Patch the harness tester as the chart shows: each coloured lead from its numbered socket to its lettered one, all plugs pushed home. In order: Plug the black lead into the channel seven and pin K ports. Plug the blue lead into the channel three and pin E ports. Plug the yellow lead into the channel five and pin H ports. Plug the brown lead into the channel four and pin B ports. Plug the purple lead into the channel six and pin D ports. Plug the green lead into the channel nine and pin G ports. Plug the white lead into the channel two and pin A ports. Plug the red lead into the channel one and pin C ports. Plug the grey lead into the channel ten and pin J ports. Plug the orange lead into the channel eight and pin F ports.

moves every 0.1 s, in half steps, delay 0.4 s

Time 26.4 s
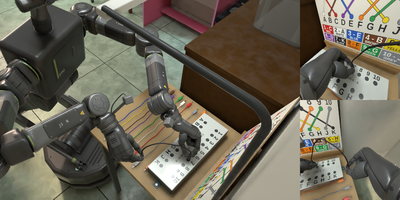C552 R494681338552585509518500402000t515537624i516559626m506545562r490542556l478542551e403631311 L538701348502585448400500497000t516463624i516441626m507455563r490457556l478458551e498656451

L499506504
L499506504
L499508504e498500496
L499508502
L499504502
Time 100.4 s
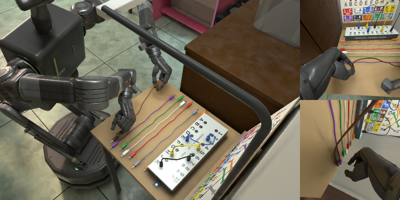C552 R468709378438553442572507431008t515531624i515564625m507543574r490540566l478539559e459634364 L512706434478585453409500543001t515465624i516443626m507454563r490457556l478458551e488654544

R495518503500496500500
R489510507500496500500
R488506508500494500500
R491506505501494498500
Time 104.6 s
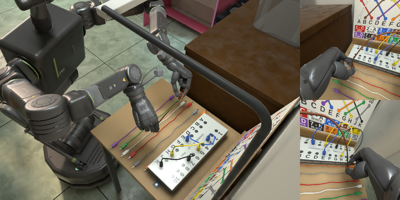C552 R506690369521598499535492407000t516536624i517558626m507545563r490542556l478542551e438623335 L533687407495585448400500509001t517465624i516442626m507454563r490457556l478458551e505646514

R525482492511510480500 L542490454501492498500
L555508445500494500500
R504496498501500496500 L562524442t500491497i501509497
L552548452t501489496i502511496
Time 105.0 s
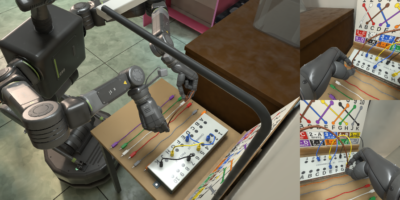C552 R517683365546589508520498402000t516536624i517558626m507545563r490542556l478542551e436626332 L539682400500585447400500500001t516465624i516443625m507454563r490457556l478458551e507644505

L534562468t501487495i502513495e501532457
R496496502 L518570484t501485495i503515494e500532474
L509562492t501484494i503517493
L503548497t501486495i503515494
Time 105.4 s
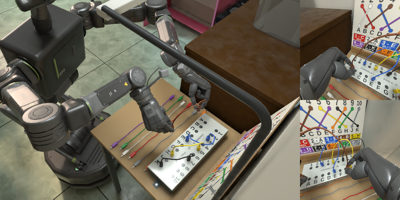C552 R520681364552585509518500402000t516536624i517558626m507545563r490542556l478542551e436627331 L551685388501585448400500497001t516465624i516443625m507454563r490457556l478458551e508645492

Rt503509498r500501499 L498528499t501492498i501509497
L499512502t501493498i501508497
hold
hold
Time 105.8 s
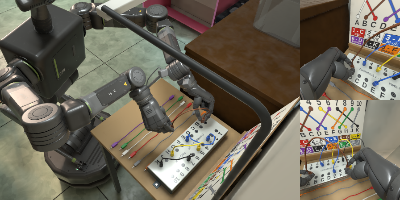C552 R520681364552585509518500402000t516536624i517558626m507545563r490542556l478542551e436627331 L555698385502585448400500497001t516464624i516443625m507454563r490457556l478458551e508652486

hold
hold
R499498502t500509497 L497498503
R499498504 L497496503
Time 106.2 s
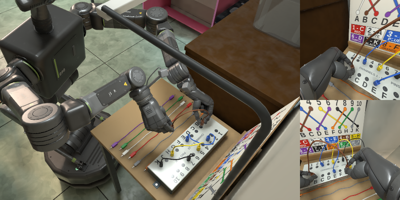C552 R520681364552585509518500402001t518536625i517558626m507545563r490543556l478542551e436627331 L555701384502585448400500497001t516465624i516443625m507455563r490457556l478458551e508654485

L497496503
hold
hold
hold
L500502500
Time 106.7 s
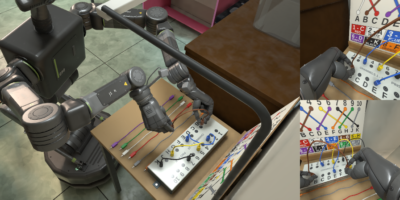C552 R520681365552585509518500402001t517536624i517558626m507545563r490543556l478542551e436627331 L555701385502585448400500496001t516465624i516443625m507455563r490457556l478458551e508654486

L502504501
L499508502
L499508502
L499508502
L499508502
hold
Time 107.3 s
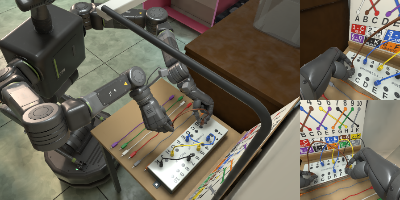C552 R520681365552585509518500402001t517536624i517558626m507545563r490543556l478542551e436627331 L555702385502585448400500497001t516465624i516443625m507455563r490457556l478458551e508654486

hold
Lt500490497i501510497
Lt500492498i501508498
Lt500490497i501510497
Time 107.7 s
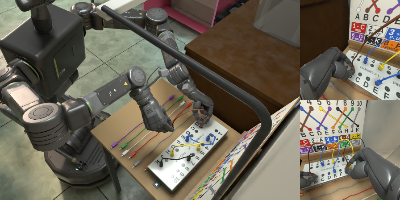C552 R520681365552585509518500402001t517536624i517558626m507545563r490543556l478542551e436627331 L555704385502585448400500496001t516465624i516443625m507455563r490457556l478458551e508656486

L497504500t501484494i503515494
L497508500t502480492i504520491
L496514502t502478491i504522490
L496516502t503476490i503525488
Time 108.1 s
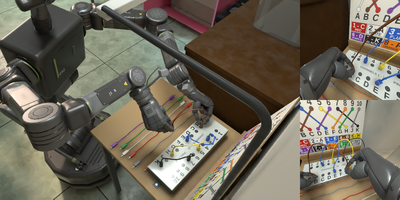C552 R520681365552585509518500402001t517536624i517558626m507545563r490543556l478542551e436627331 L555704385502585448400500496001t516465624i516443625m507455563r490457556l478458551e508656486

L499514502
L501518498i503525488
L500520497i505524489
L497520497
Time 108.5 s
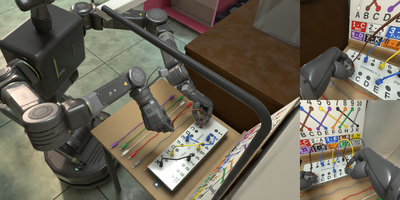C552 R520681365552585509518500402001t517536624i517558626m507545563r490543556l478542551e436627331 L555705385502585448400500497000t515463623i521443626m507455563r490457556l478458551e508657486

L494516498
L493516499
Rt500509497 L493514502
L497508503
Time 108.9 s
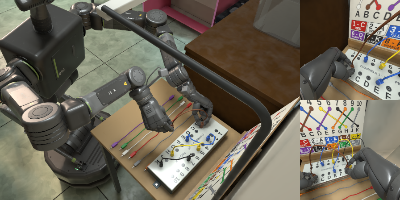C552 R520681365552585509518500402001t517536624i517558626m507545563r490543556l478542551e436627331 L555706385502585447400501497000t516464624i516443625m507455563r490457556l478458551e508658485

L497502503
L499496502e501490498
L497494500
hold
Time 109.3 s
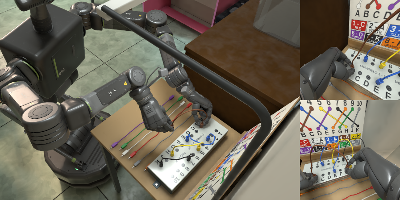C552 R520681365552585509518500402001t517536624i517558626m507545563r490543556l478542551e436627331 L555707385503585447400501496000t516464624i516443625m507455563r490457556l478458551e508658485

Lt503479491i504521490
Lt502486495i502514495
Lt502490497i502511497
Li502511496
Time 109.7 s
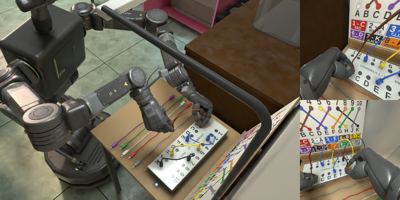C552 R520682365552585509518500402001t517536624i517558626m507545563r490543556l478542551e436627331 L555706385502585448400500496000t515464624i516443625m507455563r490457556l478458551e508657485

hold
Lt501495498i501506498
R497498500 Lt500499500i499500500
L497496500500498500500t500501500i499499500
Lt500501500i499498500
L499496502t500502500i500498500
Lt500503500i500498500
L495488506i500497500
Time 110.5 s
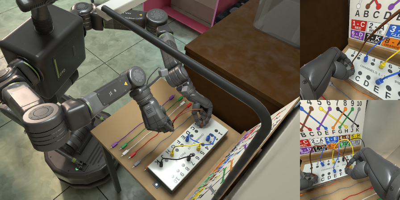C552 R520681365552585509518500402001t517536624i517558626m507545563r490543556l478542551e436627331 L555706385502585448400500496002t515465624i516442626m507455563r490457556l478458551e508656485

L490470512500502500500m500500503r500501502l500501501
L484442520t500501500m500502507r500502506l501503503
L476416529m500503506r500501504l501502506
L471408536503502500500m500501506r501503504l501501504e498450540
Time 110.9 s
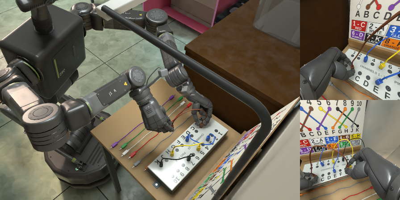C552 R520681365552585509518500402001t517536624i517558626m507545563r490543556l478542551e436627331 L555706385502585448400500496005t515467624i516439626m507455563r490457556l478458551e508656485

L470422540507506498500m499499504r500501505l500500502e497448536
L470450540514512496500m499499504l500500502
L471484538521520494500r500499503
L472506541526524493500r500500502
